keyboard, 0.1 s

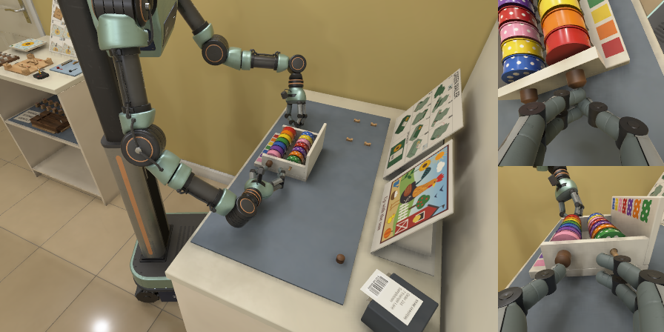R 77 731 815, 43 15 89, 90 1 -43, 34, tips 0 -26 145, 12 26 147, -12 25 147. L 184 732 1091, 0 85 -53, -67 40 63, 0, tips 0 5 145, 12 -3 146, -12 -5 146. Base. Camera 782, 0 66 76, 100 0 0

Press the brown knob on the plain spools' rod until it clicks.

R> d1 w2 x1
